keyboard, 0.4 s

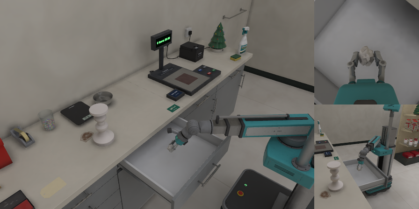R 82 1025 984, -60 80 -2, -3 0 100, 36. Camera 1130, 0 58 81, 100 0 0

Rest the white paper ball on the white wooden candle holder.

> r41 x3
